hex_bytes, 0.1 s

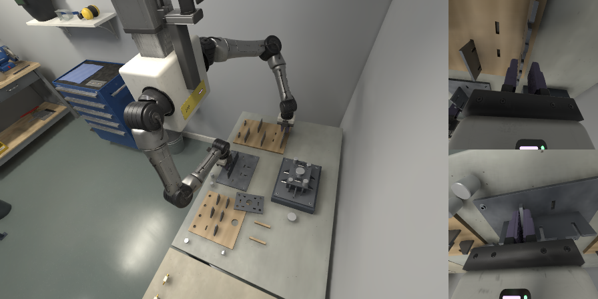R -121 978 693, 1 100 -1, 39 0 92, 6. L 256 928 901, 0 100 -1, 92 0 -39, 22. Base. Camera 1022, -10 76 64, 99 13 0

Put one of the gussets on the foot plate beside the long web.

7E4802819800800800FFF800800867800800800C43800800800
